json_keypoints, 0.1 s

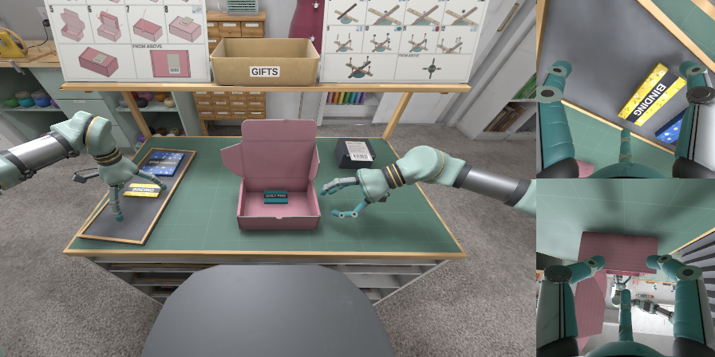R 467 -184 84, 6 79 -61, -90 32 31, 66, tips 0 -41 146, 36 21 147, -35 20 147. L 511 432 39, -5 1 -100, 54 84 -2, 142, tips 0 86 144, 74 -43 144, -75 -43 144. Base. Head 0 46. Camera 106 0 545, 69 0 -72, 0 -100 0
{"right": {"points": [459.4, -278.7, 157.9, 505.7, -198.0, 70.8, 428.6, -170.7, 97.6], "thumb": [0.0, -41.2, 146.3], "index": [35.6, 20.6, 146.8], "middle": [-35.4, 20.4, 146.9]}, "left": {"points": [517.3, 431.4, 158.5, 554.9, 500.3, 36.8, 467.7, 363.7, 40.4], "thumb": [0.0, 85.5, 144.2], "index": [74.5, -42.8, 144.3], "middle": [-74.6, -43.1, 143.7]}, "base": [0.0, 0.0, 0.000], "head": [0.001, 0.803]}

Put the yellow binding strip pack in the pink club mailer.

{"right": {"points": [459.3, -278.6, 158.1, 505.5, -197.9, 70.9, 428.6, -170.7, 97.7], "thumb": [0.0, -41.3, 146.3], "index": [35.6, 20.5, 146.1], "middle": [-35.3, 20.4, 146.3]}, "left": {"points": [517.2, 431.5, 144.1, 554.8, 500.6, 22.5, 467.8, 363.9, 26.0], "thumb": [0.0, 80.5, 146.2], "index": [67.5, -38.8, 147.2], "middle": [-67.6, -39.1, 147.7]}, "base": [-0.1, 0.0, 0.000]}
